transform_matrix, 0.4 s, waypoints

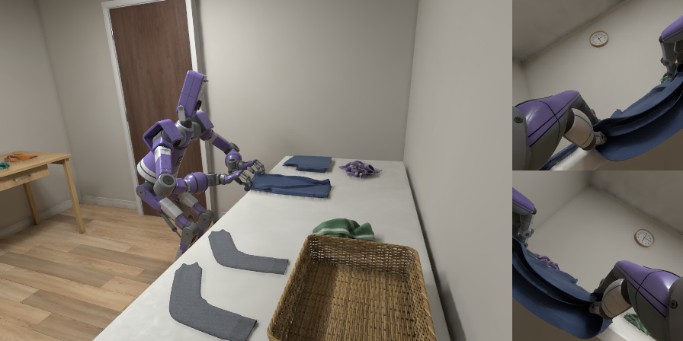R 565 -106 802, 81 12 -58, 57 8 82, 0, tips 15 37 125, 21 51 126, 6 50 126, -13 47 122. L 565 90 802, 81 -11 -57, -57 8 -82, 0, tips 15 -35 125, 21 -50 126, 5 -50 126, -13 -47 122. Base. Camera 1187 -1627 1393, -34 89 -30, 94 34 -5
right matrix: -0.146 0.571 0.807 0.565 0.989 0.083 0.121 -0.106 0.002 0.816 -0.577 0.802; gripper: 0.000; thumb: 0.015 0.037 0.125; index: 0.021 0.051 0.126; middle: 0.006 0.050 0.126; ring: -0.013 0.047 0.122
left matrix: -0.135 -0.570 0.811 0.565 -0.991 0.076 -0.112 0.090 0.002 -0.818 -0.575 0.802; gripper: 0.000; thumb: 0.015 -0.035 0.125; index: 0.021 -0.050 0.126; middle: 0.005 -0.050 0.126; ring: -0.013 -0.047 0.122
base: 0.000 0.000 0.000

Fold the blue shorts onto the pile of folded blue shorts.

right matrix: -0.147 0.649 0.746 0.571 0.989 0.096 0.111 -0.109 0.000 0.755 -0.656 0.831; thumb: 0.021 0.079 0.102; index: 0.018 0.025 0.112; middle: 0.005 0.037 0.118; ring: -0.013 0.048 0.122
left matrix: -0.135 -0.647 0.751 0.571 -0.991 0.090 -0.101 0.093 -0.002 -0.757 -0.653 0.831; thumb: 0.021 -0.077 0.102; index: 0.018 -0.024 0.112; middle: 0.005 -0.036 0.118
